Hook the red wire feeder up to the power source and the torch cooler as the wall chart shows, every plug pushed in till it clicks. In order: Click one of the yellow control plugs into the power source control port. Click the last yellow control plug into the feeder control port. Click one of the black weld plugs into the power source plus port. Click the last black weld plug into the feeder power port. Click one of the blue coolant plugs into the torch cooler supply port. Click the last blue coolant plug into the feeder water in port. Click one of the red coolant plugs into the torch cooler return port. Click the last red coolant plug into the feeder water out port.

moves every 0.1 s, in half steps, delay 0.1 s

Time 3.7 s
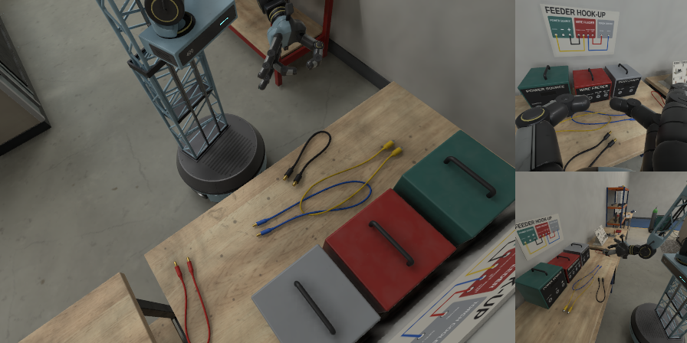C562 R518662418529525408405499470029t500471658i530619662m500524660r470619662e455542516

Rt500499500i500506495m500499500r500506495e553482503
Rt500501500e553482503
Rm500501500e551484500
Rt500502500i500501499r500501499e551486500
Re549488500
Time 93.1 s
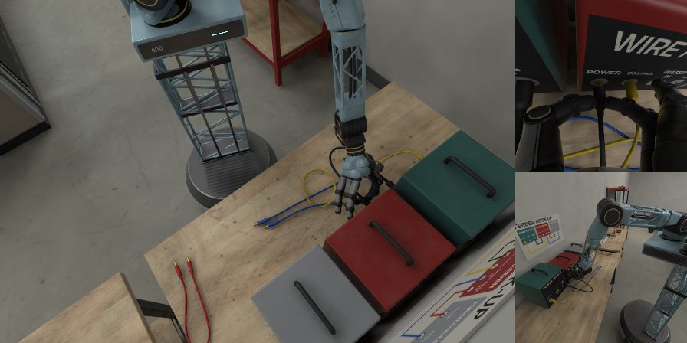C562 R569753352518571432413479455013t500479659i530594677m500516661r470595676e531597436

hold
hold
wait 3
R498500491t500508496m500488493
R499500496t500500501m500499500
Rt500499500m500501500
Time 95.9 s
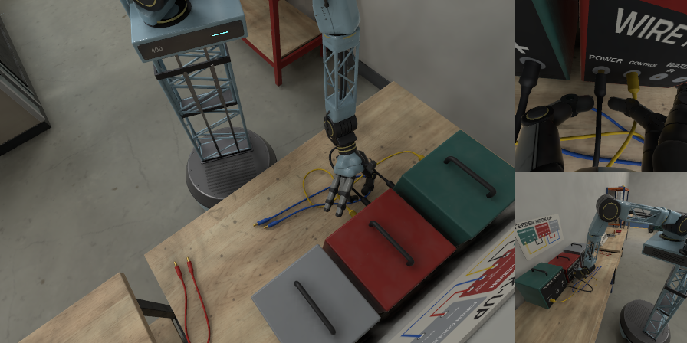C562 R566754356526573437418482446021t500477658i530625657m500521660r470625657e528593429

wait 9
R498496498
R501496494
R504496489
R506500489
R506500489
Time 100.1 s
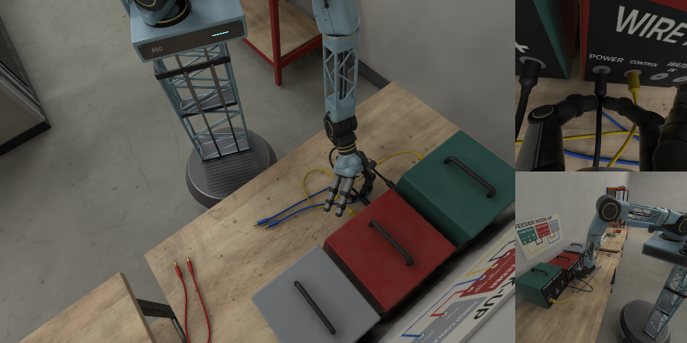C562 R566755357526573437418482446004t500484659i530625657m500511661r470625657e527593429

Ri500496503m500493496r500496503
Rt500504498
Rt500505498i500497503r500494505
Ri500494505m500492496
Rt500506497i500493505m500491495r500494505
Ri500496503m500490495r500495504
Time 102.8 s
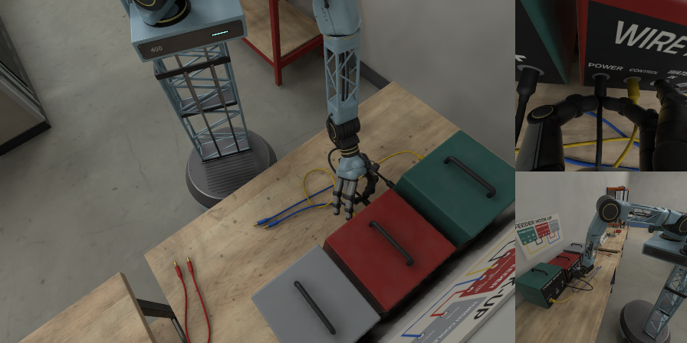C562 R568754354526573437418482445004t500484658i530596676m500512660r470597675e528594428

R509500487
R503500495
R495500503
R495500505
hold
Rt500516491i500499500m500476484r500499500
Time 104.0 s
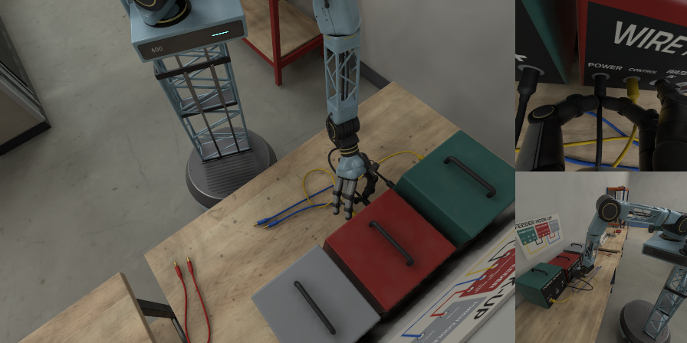C562 R567754354526573437418482446004t500484659i530603673m500511661r470602673e527593428

R498498502t500492500i500514490m500512500r500516489
Rt500494500m500508501r500510492
R500494502t500498500i500505495m500503501r500506495
R497490504i500505495
R492474509m500499500r500505496
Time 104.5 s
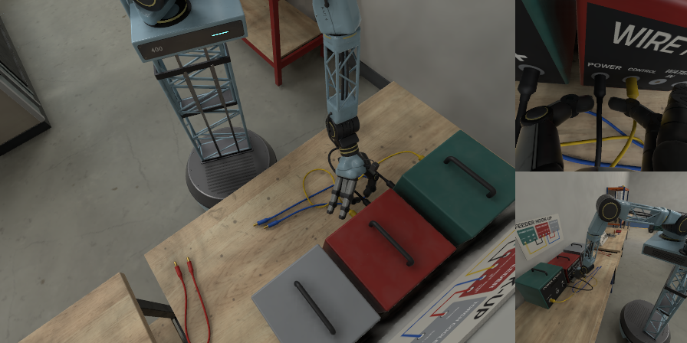C562 R567753354526573437418482446022t500477658i530620661m500522660r470620661e527593428

R483460513500502498500i500503497
R461446510501510494500
R438442506502520490500i500503497r500501499e477434493
R423452499503532486500i500503497e478448489
R420472492502542482500i500503497e482468486
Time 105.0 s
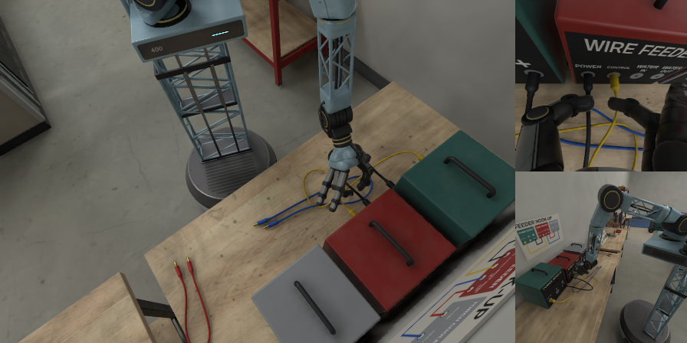C562 R558742356524572435413487453021t500477658i530618663m500521660r470625657e524582428

R422490484501546484500i500503497e490490488
R427496479499548485500
R430500482498550489500i500505496
R430502482498552491500i500506495
R434502483497552493500
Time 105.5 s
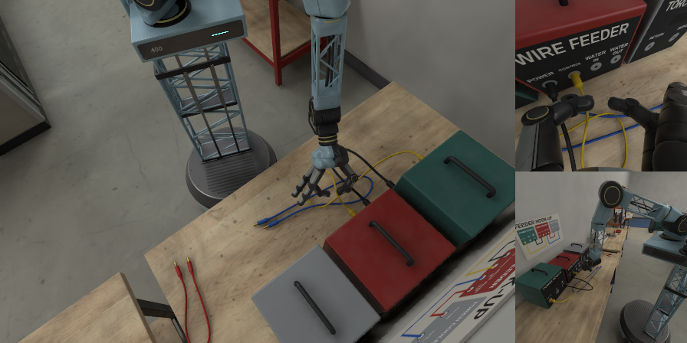C562 R539739353506570429400500491021t500477658i530617664m500521660r470625657e521577425

R437500481497552495500i500505496
R437500481498552498500i500505496
R437500481498552500500i500505496
R437500481500552500500i500503497
R438502483500552502500
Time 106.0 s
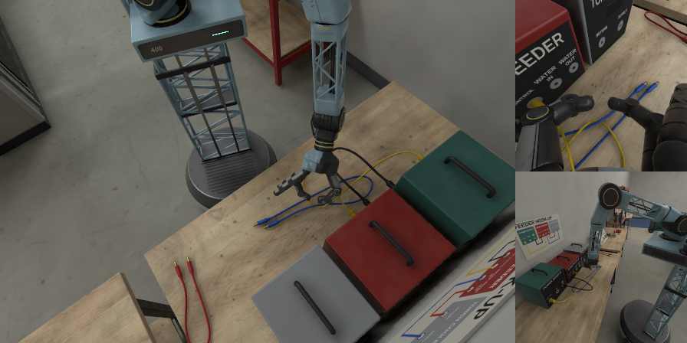C562 R522739348477569431406504535021t500477658i530623659m500521660r470625657e520579422

R437500481502552502500
R435502481504552503500
R433504480505552503500
R431510480507552504500
R433522480511550504500
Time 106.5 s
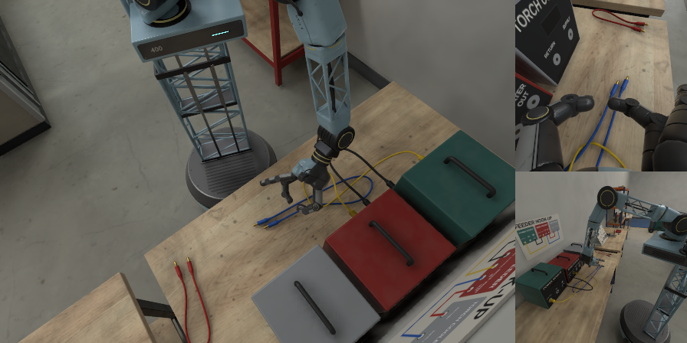C562 R505739345449569449430501572021t500477658i530624657m500521660r470625657e512582408

R435536481513548505500e450548423
R442558482516546503500
R458574487516542501500
R475580491512530500500
R489572496506516499500
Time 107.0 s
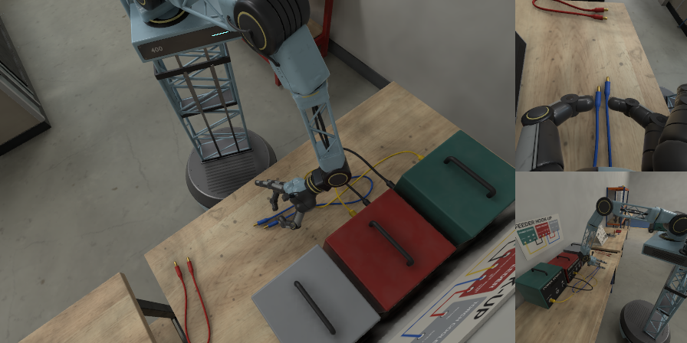C562 R492752342433572481463490592021t500477658i530624657m500521660r470625657e500595389

R498552502
R502532502500500500500
R500514500
hold
hold
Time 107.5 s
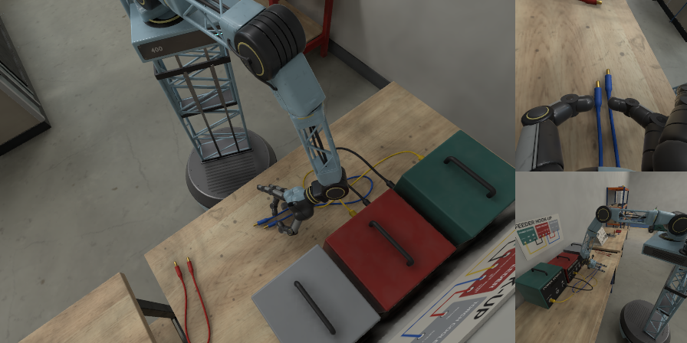C562 R491762342432572485467488594021t500477658i530624657m500521660r470625657e498608384

hold
R498510498
R496522497500502500500
R494532499
R498532500
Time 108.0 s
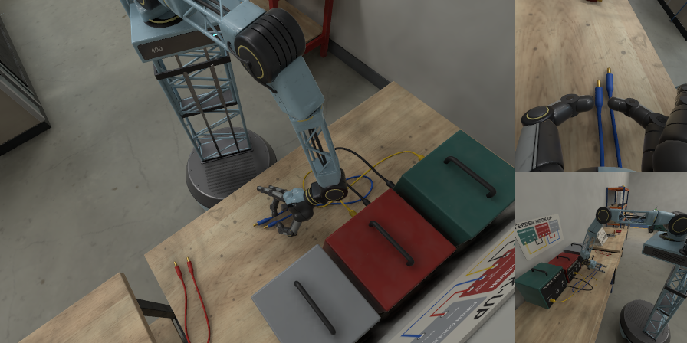C562 R491765341432572486468488594021t500477658i530624657m500521660r470625657e498610384

R498526500
R500516500
hold
R500504500
hold
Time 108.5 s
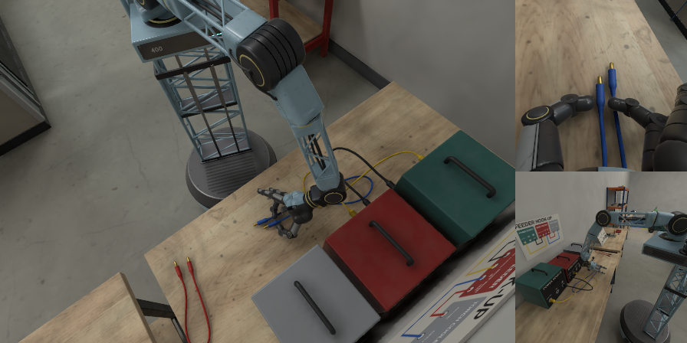C562 R490769341432572486468488594021t500477658i530624657m500521660r470625657e498615384

hold
hold
hold
hold
hold
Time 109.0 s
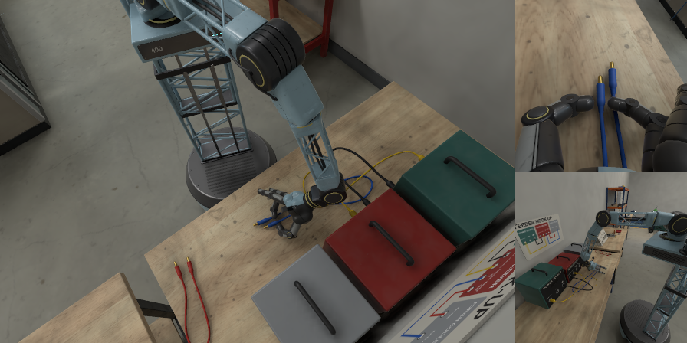C562 R490770341432572486468488594021t500477658i530624657m500521660r470625657e498616384

Rt500502500m500498500
Rt500505500m500495500
hold
Rt500504500m500495500
Rt500503500m500495500
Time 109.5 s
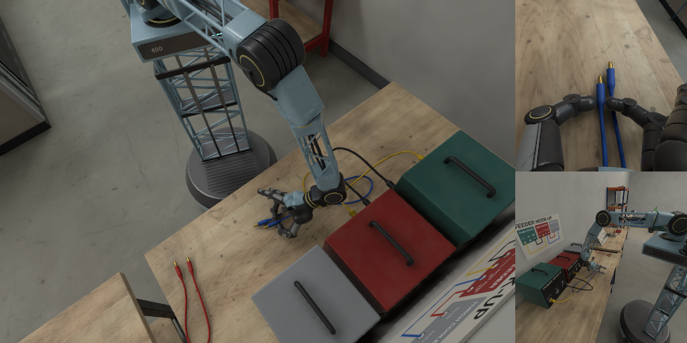C562 R490770341432572486468488594013t500481658i530624657m500517660r470625657e498616384

Rt500503500m500495500
Rt500504500m500495500
Rt500500499m500498499
Rt500506496i500496504m500489494r500496503
Rt500512493i500493506m500480488r500493506
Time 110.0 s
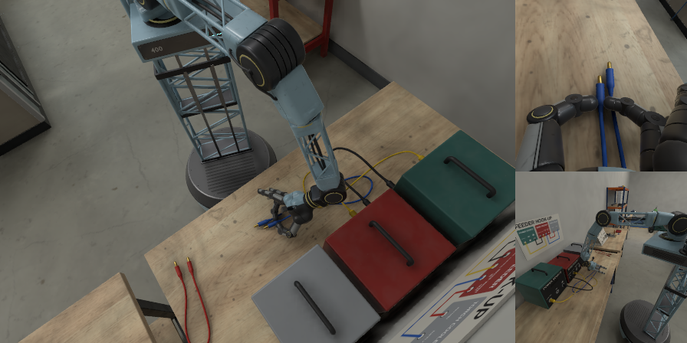C562 R491769341432572486468488594008t500482659i530624657m500514661r470625657e498616384

Rt500515491i500493506m500476485r500493506
Ri500492506r500492506
Ri500492506r500492506
Ri500492506r500492506
Rt500516490i500492505r500492506
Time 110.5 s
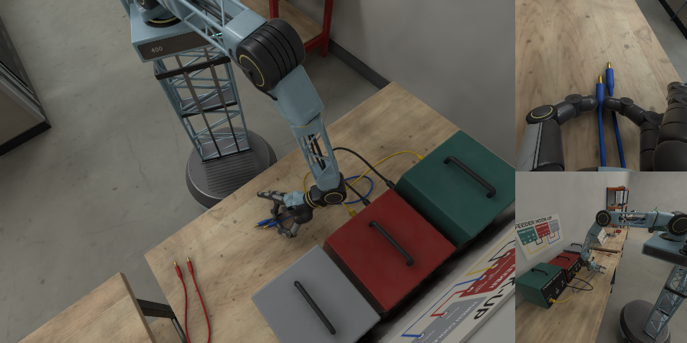C562 R490769341432572486468488594007t500482659i530613666m500513661r470617664e498616384

Ri500492505
Ri500493504r500492505
Ri500493504r500492505
R498488498e511490508
R498464498i500495502r500492505
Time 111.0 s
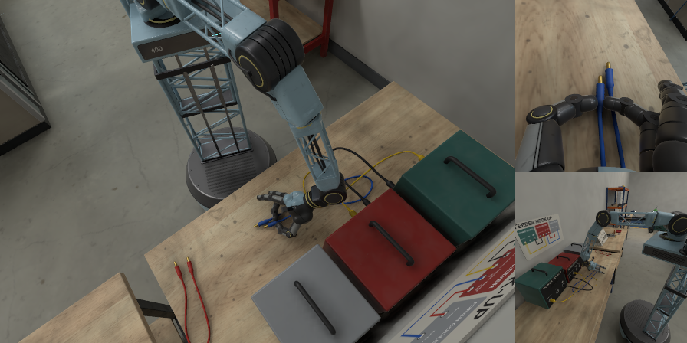C562 R490769342432572487468487594007t500482659i530602673m500513661r470614666e497616383

R499438496496494499500i500496502r500492505
R494426491498482500500i500496501r500492505
R488430481498468500500i500496502r500492505
R483448474498460500500r500492504
R481464472498454500500
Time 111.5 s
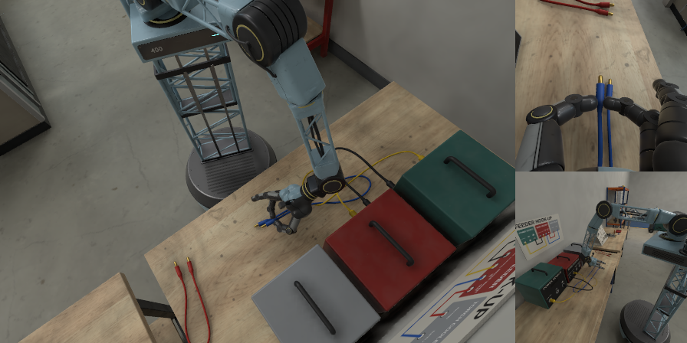C562 R489755338435572475454489588007t500482659i530596676m500513661r470601674e499600386

R479476471498452502500
R482482470498452500500r500497501
R482486470498452500500e529472539
R482490470500452500500e532480541
R481496472500452500500e539492547
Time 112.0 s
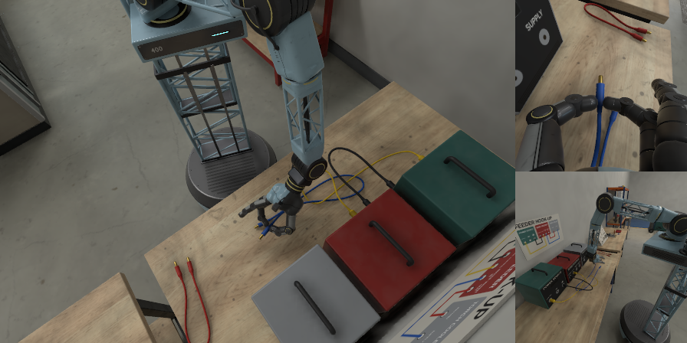C562 R484750330451572451422490562007t500482659i530595677m500513661r470595676e503589394

R483498474498456500500e543504550
R484498480498462500500e533508537
R485498483498466500500e503498505
R486500481500468498500e465490462
R482500476500466498500e431480429
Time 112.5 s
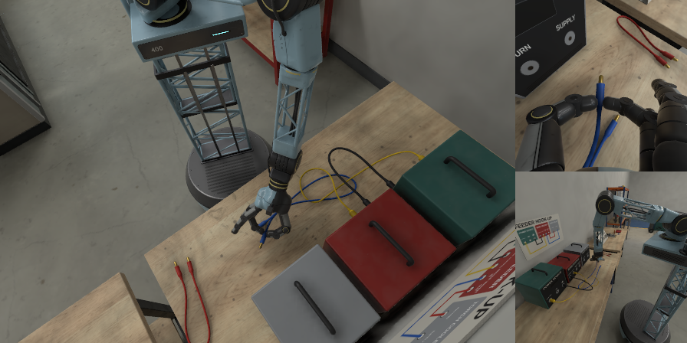C562 R481749324471572437406490532007t500482659i530595677m500513661r470595676e510589402

R483500474498462498500e417482418
R483500472498458498500e416488422
R483500472498456498500
R484498468498454498500
R480500467501452496500
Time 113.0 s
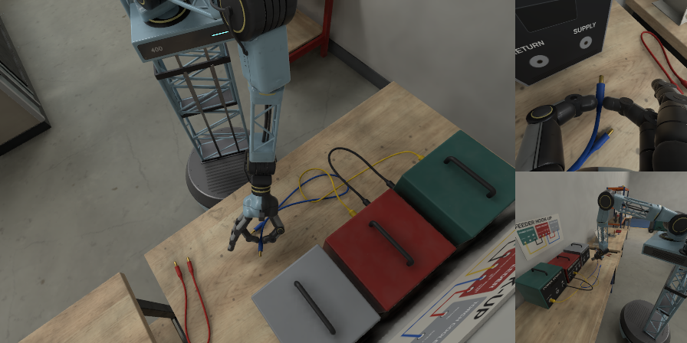C562 R478749318493572431400490499007t500482660i530595677m500512661r470595676e494585386

R481500463501450496500
R478500459501450496500
R481504455501450496500e392506437
R482506449501450496500e393508444
R486510446501458496500
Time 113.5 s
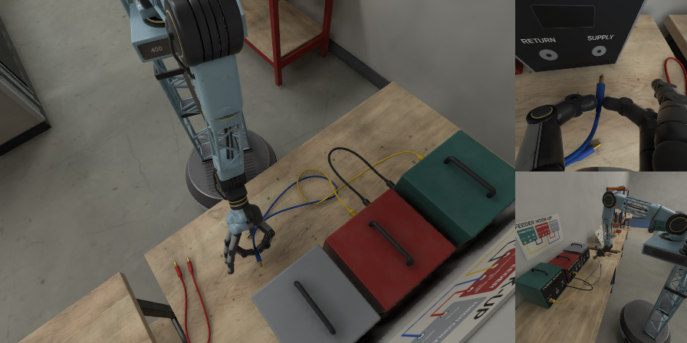C562 R474750309523573435409492459007t500482660i530595677m500512660r470595676e471585371

R494516442500470498500
R503518447498484498500
R510516461
R511512478500498498500
hold
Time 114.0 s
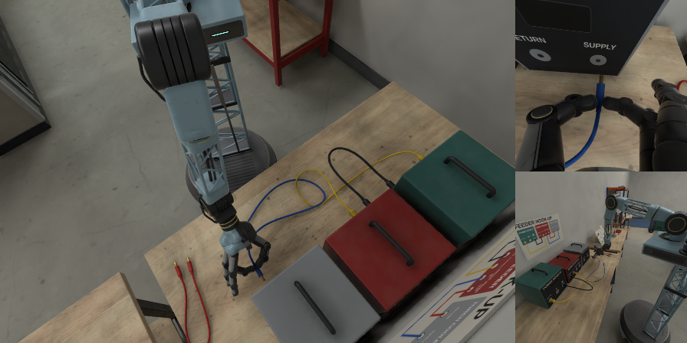C562 R474754297535572440418493443007t500482660i530595677m500512660r470595676e456590363

hold
hold
R502500498t500517488m500478486
hold
hold
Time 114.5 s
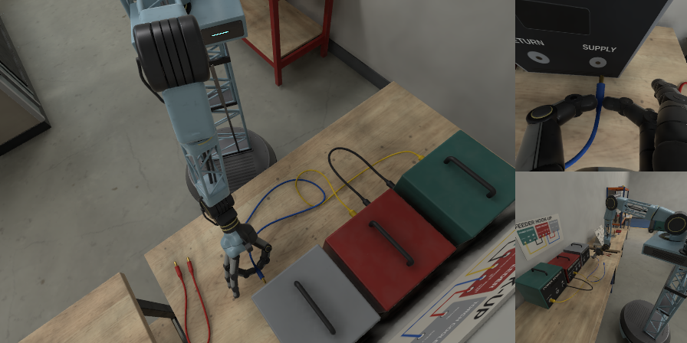C562 R475755296535572441418493443007t500482660i530595677m500512660r470595676e455591362

R513494497
R526490491498500500500
R527492487
R517498489
R506498491
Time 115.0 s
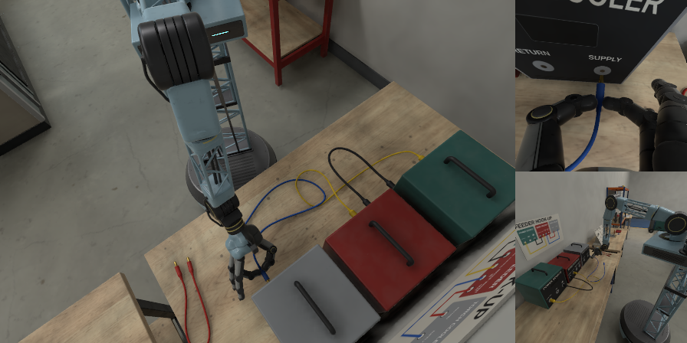C562 R479753295535572440418493443007t500482660i530595677m500512660r470595676e457591363

R504498491
R504498491
R506500493
R503498495e509498504
R503498495e509500504
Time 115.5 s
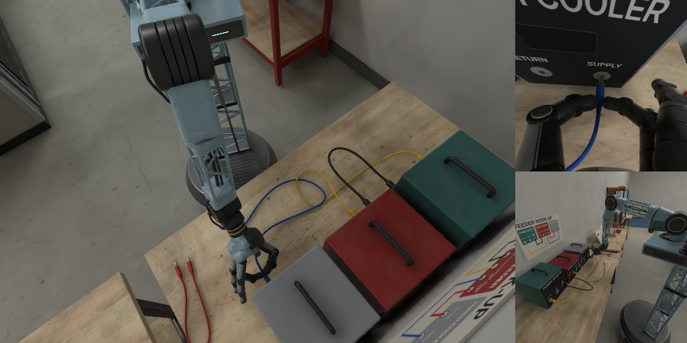C562 R481753292535572440418493443007t500482660i530595677m500512660r470595676e458591363

R501496494500504500500e511498504
R499496494500508500500e511500504
R497496495500512500500
R495498495500512500500
R497496495
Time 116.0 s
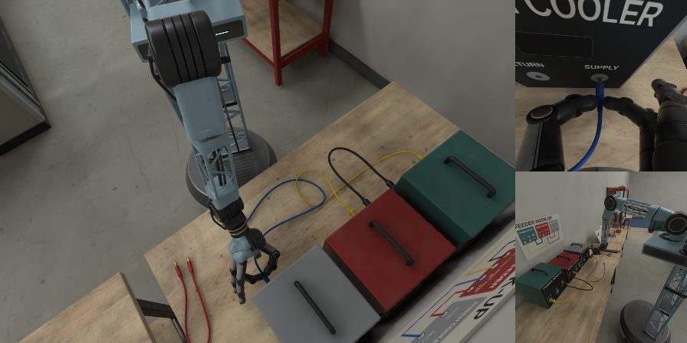C562 R481753291532572438415493448007t500482659i530595677m500513662r470595676e460591364

hold
hold
hold
R498500498
hold
